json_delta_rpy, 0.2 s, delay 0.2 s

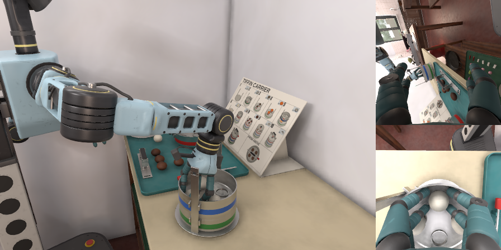R 299 -514 81, -28 9 -96, 31 95 0, 30, tips 19 -23 131, 19 23 131, -19 23 131, -19 -26 131. L 217 5 107, -20 -88 -42, 27 36 -89, 112, tips 19 66 131, 19 -66 131, -19 -66 131, -19 66 131. Base. Camera -61 -971 523, 56 74 -38, 79 -61 -1

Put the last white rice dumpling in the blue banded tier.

{"right": {"position": {"x": 3.1, "y": 8.8, "z": 30.8}, "rotation": {"roll": 0.1, "pitch": -0.4, "yaw": 0.2}, "grip": 0.28, "thumb": {"thumb_x": 0.0, "thumb_y": -1.2, "thumb_z": -0.3}, "middle": {"middle_x": 0.0, "middle_y": -2.8, "middle_z": -0.2}}}
